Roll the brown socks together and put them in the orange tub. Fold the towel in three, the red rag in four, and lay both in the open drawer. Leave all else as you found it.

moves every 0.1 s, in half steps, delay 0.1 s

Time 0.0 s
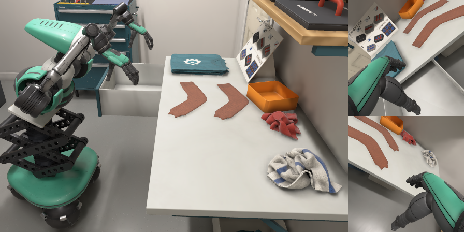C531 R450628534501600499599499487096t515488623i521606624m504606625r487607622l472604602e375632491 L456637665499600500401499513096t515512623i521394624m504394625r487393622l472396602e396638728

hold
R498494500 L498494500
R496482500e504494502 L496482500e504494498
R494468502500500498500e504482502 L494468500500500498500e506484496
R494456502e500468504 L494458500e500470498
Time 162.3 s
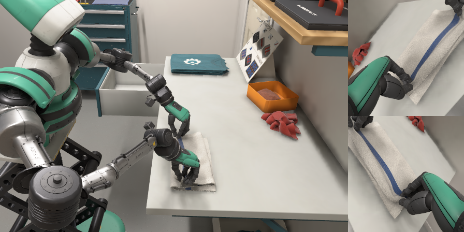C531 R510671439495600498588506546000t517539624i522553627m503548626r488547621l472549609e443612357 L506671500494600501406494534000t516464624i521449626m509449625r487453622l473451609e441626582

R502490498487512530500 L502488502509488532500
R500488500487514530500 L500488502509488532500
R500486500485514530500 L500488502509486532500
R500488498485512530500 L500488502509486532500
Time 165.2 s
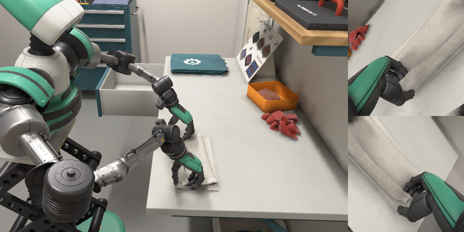C531 R511674437483598495594517531037t515520624i521573624m504571624r488573622l472574609e448612361 L507675502483599503403483517038t515481624i521428625m505427624r487427622l471427609e446627577

R502436490500504494500l500501500 L500434510500500496500i500496499
R498418494502508490500i500497501m500497501e490468484 L498418506498504490500i500505502m500503501
R496404496505516480500t500501500i501494501m500493501e483464480 L496404504495508478500i500507502m500505501
R496400498507520472500i501494501 L494400502495510472500i500507502
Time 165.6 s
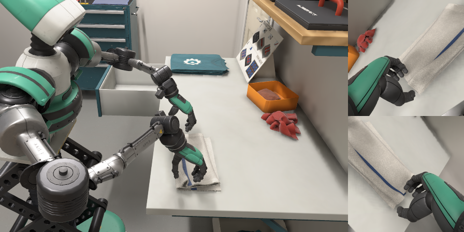C531 R512663434487599496595514528046t515520624i520580625m504580624r488574622l473576609e446608359 L507663504486599502403486518044t515480624i521420623m504422625r487426621l472424609e445623580

R496432500505516480500 L496432500495508478500
R498474498i500498500 L498474500m500501500
hold
L502502500
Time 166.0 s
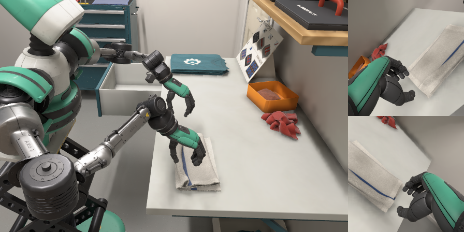C531 R511649434500600500598500518039t515520624i521574625m504574625r488574622l473576609e443604356 L507649504501600500403501524039t515480624i521426625m504426625r487426621l472424609e443619584

hold
B502505500
B507513499
B513524498
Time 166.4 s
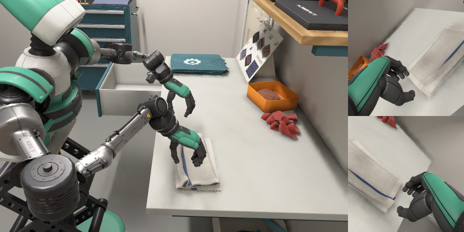C531 R512649434500600500598500518038t515520624i521573625m504574625r488574622l473576609e443604356 L507649504500600500403500524038t515480624i521427625m504426625r487426621l472424609e443619584

B518533497
B522542497
B525548496
B528554495
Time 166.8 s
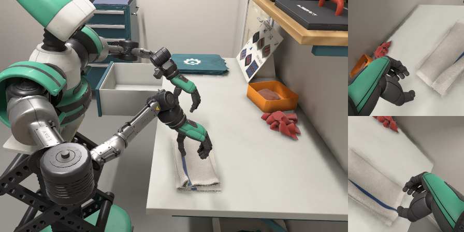C531 R519649446500600500598500518038t515520624i521573625m504574625r488574622l473576609e449604368 L514649516500600500403500524038t515480624i521427625m504426625r487426621l472424609e451619596

B531558495
B533561495
B534562495
B533562495
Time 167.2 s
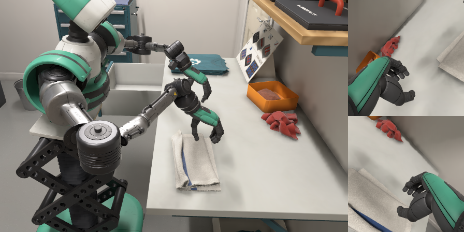C531 R531649467500600500599500516038t515520624i521573625m504574625r488574622l473576609e461604390 L528649537500600500403500526038t515480624i521427625m504426625r487426621l472424609e466619618

B532560495
B530556495
B527551495
B523544496
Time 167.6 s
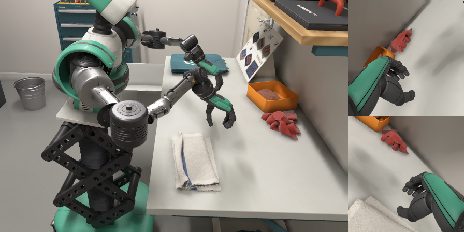C531 R546649490500600500599500515038t515520624i521573625m504574625r488574622l473576609e474604414 L543649560500600500404500527038t515480624i521427625m504426625r487426621l472424609e482619642

B519536497
B514528498
B509518499
B504508500
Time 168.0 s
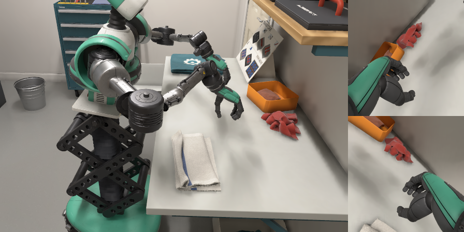C531 R554649503500600500599500514038t515520624i521573625m504574625r488574622l473576609e482604429 L552650573500600499404500528038t515480624i521427625m504426625r487426621l472424609e492619656

hold
hold
hold
hold
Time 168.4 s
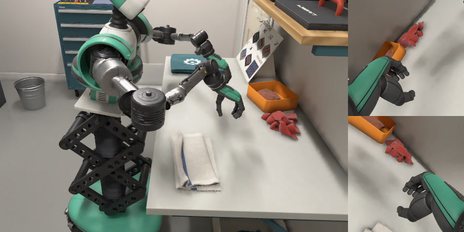C531 R555649505500600500599500514038t515520624i521573625m504574625r488574622l473576609e483604430 L554649575500600500404500528038t515480624i521427625m504426625r487426621l472424609e493619658

hold
R534500500 L537498489
R568502497 L574496477
R588504496 L594496471
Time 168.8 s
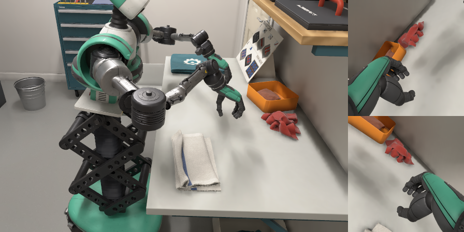C531 R558649506500600500599500514038t515520624i521573625m504574625r488574622l473576609e484604431 L556649575500600500404500528038t515480624i521427625m504426625r487426621l472424609e495619657

R590504495 L596496473500498500500
R588502498 L594494473
R586500498e541498539 L592494473
R586500498e541496541 L592494473500498498500
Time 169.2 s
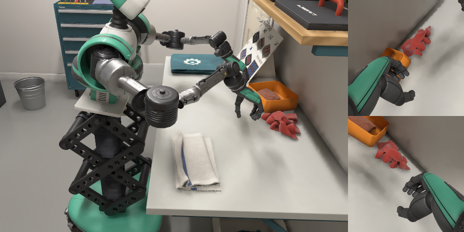C531 R576650505499600500599501514038t515520624i521573625m504574625r488574622l473576609e493606438 L576648569499600500404499527038t515480624i521427625m504426625r487426621l472424609e506621645

R586500498e542500547 L594494471
R588504498e540502551 L594496471
R582502496e538498551 L588494473
R552500498 L555496484
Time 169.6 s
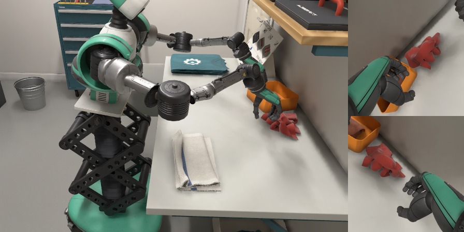C531 R591651504499600500599501514038t515520624i521573625m504574625r488574622l473576609e502605448 L592648564499600500404499526038t515480624i521427625m504426625r487426621l472424609e515619631

L522498494
hold
hold
hold
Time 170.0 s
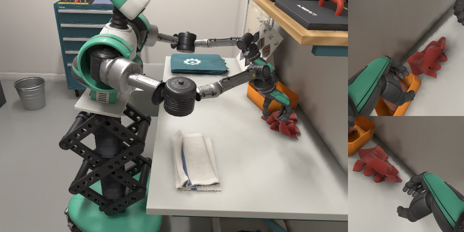C531 R600651504499600500599501514038t515520624i521573625m504574625r488574622l473576609e505605453 L602647562500600500404500526038t515480624i521427625m504426625r487426621l472424609e518618625

hold
R514518529500518498500t500504500i500495500m500496500r500495500l500495500 L487500517500516500500
R526532560500534498500 L475502536500534500500
R532540582500542496500t500504500m500496500 L469504548500544500500
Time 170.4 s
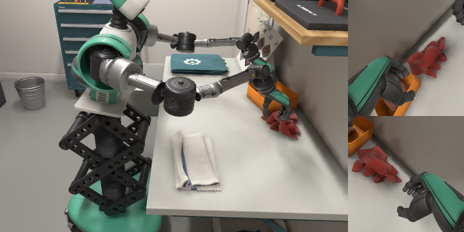C531 R600651504500600500599500513038t515520624i521573625m504574625r488574622l473576609e506606454 L602647562500600500404500527038t515480624i521427625m504426625r487426621l472424609e517618627

R534538582498544496500t500504500m500499500 L469504548500544502500e474498552
R534542578498546496500t501514497i500493498m500497499 L469502546500544502500
R531538572500542496500t500502500i500498500m500499500 L471502540500540500500
R519526547500528496500t501509498i500495499m500497500 L480502526498526500500
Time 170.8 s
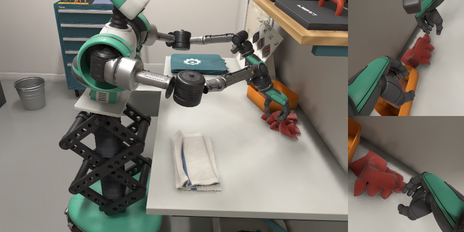C531 R607659520502600499599498483029t515525624i521568625m504569625r488569622l472571609e514608475 L596648571500600500416500555038t515480624i521427625m504426625r487426621l472424609e512619638

Rt499493502i500504501m500500501
L498498500
R498500496500500500500
Rt500497500
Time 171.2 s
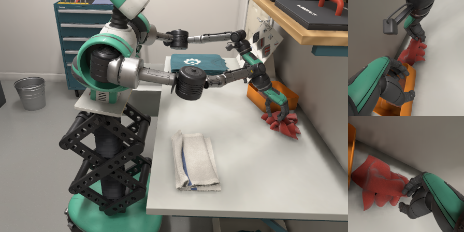C531 R611663527503600499594496467024t515528624i521567625m504568625r488569622l473571609e515610486 L593648575500600499426501567038t515480624i521427625m504426625r487426621l472424609e509619641

hold
R498498502
hold
hold
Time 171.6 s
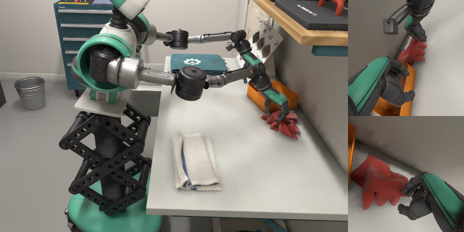C531 R610663527503600499594497467028t515525624i521568625m504568625r488569622l473571609e515610486 L592648576500600499426501567038t515480624i521427625m504426625r487426621l472424609e509619641

R500498500
hold
hold
R490518505500496500500t500502500i500499500m500499500r500497500l500498500
R482536505500494500500t501511498i500495499m500497499
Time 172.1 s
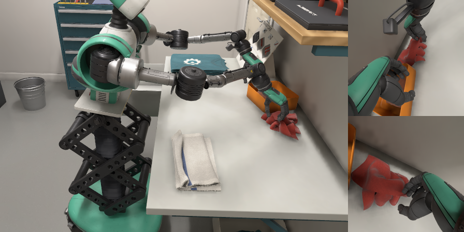C531 R610663527503600499594497467028t515525624i521568625m504568625r488569622l473571609e515610486 L593648575500600499426500567038t515480624i521427625m504426625r487426621l472424609e509619641

R488550503t500503500i500499500m500499500r500496500l500496500
R502550500500498500500t501511497i500494499m500496499r500495500l500494500
R506548500t499496501i500501501m500500501r500501500l500499500e499514518
R504538500l500502500e499508514
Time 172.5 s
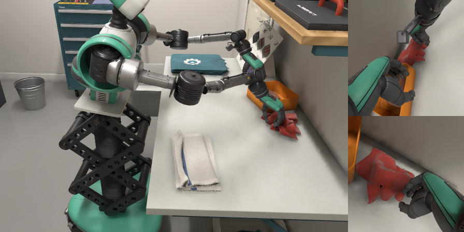C531 R609672528503600499595497470019t515532623i521565625m504566625r488565622l472567609e514614485 L592648575500600499426500567038t515480624i521427625m504426625r487426621l472424609e509619641

R502520500l500503500
Rr500501500
R498508500t500499500
Ri500503500 L502502500
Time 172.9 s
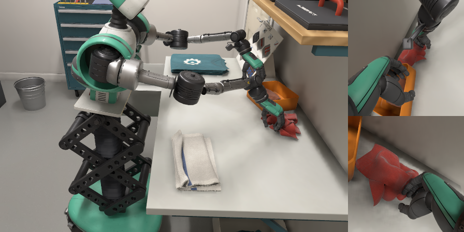C531 R609676528504600499595496470022t515528624i521564625m504566626r488567622l472568609e514615487 L592648575500600499426501567038t515480624i521427625m504426625r487426621l472424609e509619641

Rt500503500i500499500m500496499r500496500l500497500
Rt500505500i500497500m500494499r500494500l500495500
Ri500498501l500495500
Rt500504500i500497501m500495500r500494500l500495500
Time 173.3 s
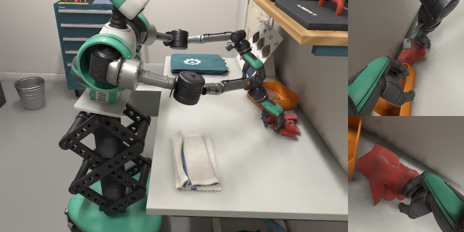C531 R610676528504600499595496470020t515529624i521563625m504564625r488565622l472567609e514615487 L592648575500600499426501567038t515480624i521427625m504426625r487426621l472424609e509619641

Rt500504500i500497500m500496500r500494500l500495500
Rt500504500i500495500m500496500r500494500l500495500
Rt500504500i500495500m500495500r500494499l500495500
Rt500504500i500496500m500496500r500494499l500494500
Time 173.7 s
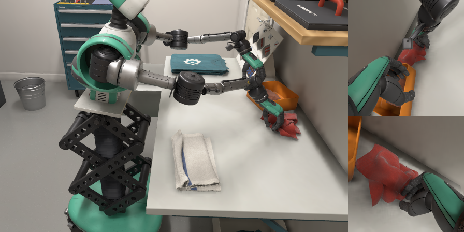C531 R610676528504600499595496470008t515535624i521560625m504557625r488556622l472559609e514615487 L592648575500600499426501567038t515480624i521427625m504426625r487426621l472424609e509619641

Rt500504500i500495500m500495500r500494500l500494500
Rt500504500i500495500m500495500l501494500
Rt500505500i500495500m500495500r500496500l501495500
Rt500505500i500494499m500495500
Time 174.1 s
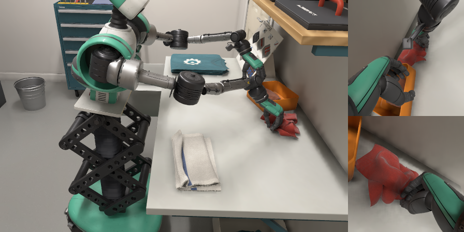C531 R610676528504600499595496470000t515539624i521555626m504551625r488550622l472552609e514615487 L592648575500600499426501567038t515480624i521427625m504426625r487426621l472424609e509619641

Rt500506500i500499499
Rt500506500
Rt501510496i500494498m500497498
Rt503527487i499483494m501491495
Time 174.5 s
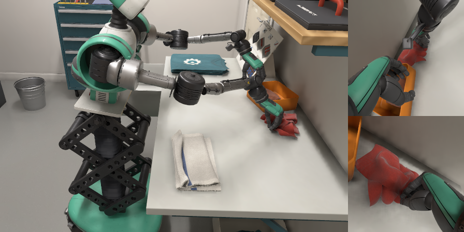C531 R610676528504600499595496470000t515542626i521553625m504549626r488547621l473549609e514615487 L592648575500600499426501567038t515480624i521427625m504426625r487426621l472424609e509619641

Rt506541476i498475489m502487492
Rt507543474i497474487m502486492
hold
hold
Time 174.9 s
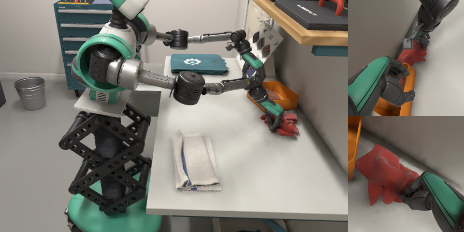C531 R610676528504600499595496470000t513549623i521550626m503548625r488547621l473549609e514615487 L592648575500600499426501567038t515480624i521427625m504426625r487426621l472424609e509619641

R496504500
R484490495
R469476490500498502500
R460468479500488500500
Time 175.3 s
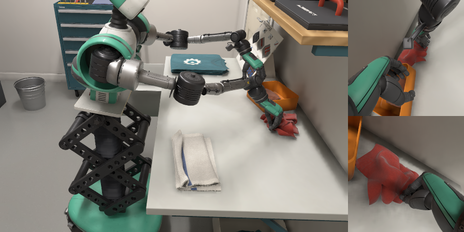C531 R608676528503600499595496470000t513550623i522549625m503548626r488547621l473549609e514615485 L592648576500600499426501567038t515480624i521427625m504426625r487426621l472424609e509619641

R456472473500476502500
R451478467500468502500
R451482467500462504500
R451484465500460504500t502494501i499501500m501502499r500504500l500503500
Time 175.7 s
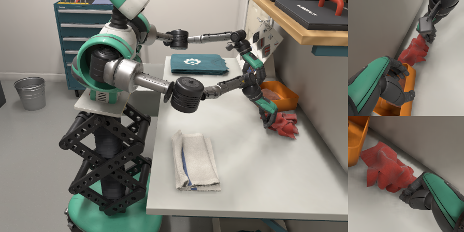C531 R601671524503600499598497481000t513550623i522549625m503548626r488547621l473549609e511613469 L593648575500600499426501567038t515480624i521427625m504426625r487426621l472424609e509619641

R451486465500460504500l500504500
R451486465502460504500t501494501i500501500m500502500e463486429
R453486467502464504500t501506497i500494498m500499500e463484439
R470490478500476502500
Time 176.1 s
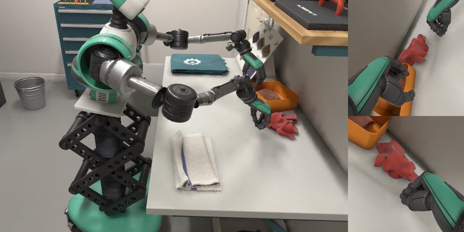C531 R590668516501600500599499512000t514545624i522553626m504550625r488551621l473552609e504611453 L593648575500600499426501567038t515480624i521427625m504426625r487426621l472424609e509619641

Rt500500499i500498499m500501500
hold
Rm499501500
R500498500t500501499m499500500
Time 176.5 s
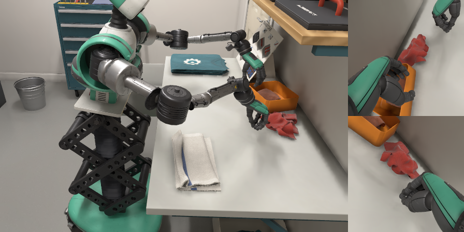C531 R586667513500600500597500523000t514545623i523552626m504550625r488551621l473553609e501610448 L592648575500600499426501567038t515480624i521427625m504426625r487426621l472424609e509619641

hold
R500498498
R500498498
hold
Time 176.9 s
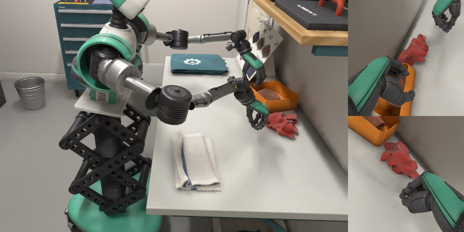C531 R586667513500600500597500523000t514545622i523552626m503550625r488551621l473553609e501610448 L592648575500600499426500567038t515480624i521427625m504426625r487426621l472424609e509619641

hold
hold
R507490483t500498500i501500500m500502500r500502500l499502500 L511504465502508496500t500496500i500505500m500505500r500504500l500505500
R512480469t500488501i500508501m500510501r499510501l498510501 L525510428503516492500
R517474461t500478502i501518502m499519502r500517501l499514501 L531516407503520490500t500496500i500505500m500505500r500504500
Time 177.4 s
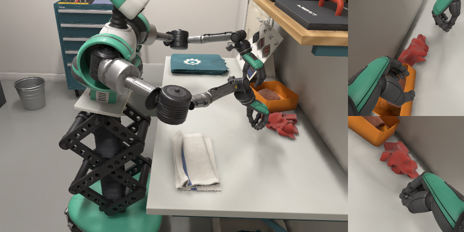C531 R586666512500600499597500523000t514545622i523552626m503550625r488551621l473553609e501610448 L593649574501600499427501568037t515479624i521428625m504427625r487426621l472425609e510619639

R517476461t500477501i501517500m500515500r500519500l500515500 L532518413503520488500t500496500i500503500m500504500r500504500l500503500
R515474463i499515500m501514500 L531532426503520488500t500501500i500501500m500501500
R515474463i498507499l501508499 L529544436501518488500t500492498i500505499m500503499r500503500
R517476461t501498501m501505500l501506499 L528560448501516490500t500499500i500501500m500501500
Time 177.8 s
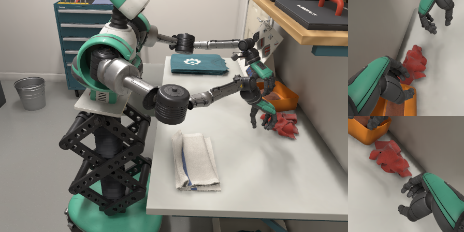C531 R590661504500600500597500522032t514522624i524569626m503568626r487571622l472569610e499608445 L600653556508600501437504578027t515475624i521433625m504433626r487432621l472430609e517620625

R517478463 L527568458501514492500t500494499i500503499m500502499
R510486475 L516548477t501488497i500506498m500504499
Rt501501500i499499499 L505520492500504498500t500501500i500499500m500499500
Rt501501500 Lt499504501
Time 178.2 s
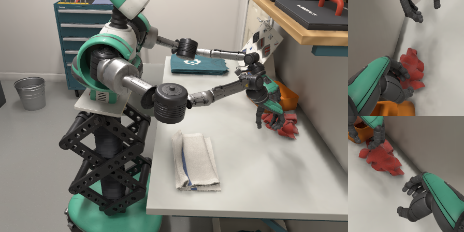C531 R593657497500600500597500522038t514520624i522573626m504573626r487573622l473575609e498606444 L606665547513599501445506584018t516469623i521437624m504435625r487433621l472431609e519623615

hold
R500498500
hold
L502502502500510500500
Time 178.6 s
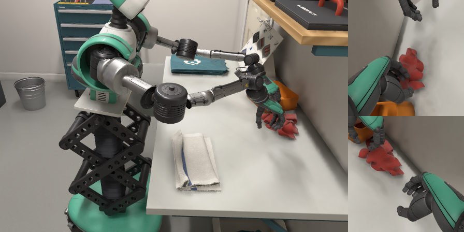C531 R593657497500600500597500522037t515521624i521572625m504573626r487573622l473575609e498606444 L606665547514599501446507584023t515472624i521434625m504433625r487433621l472431609e519623614

L502508504500528502500
L502516506500540504500
L502522506502542504500
L502530504502532502500
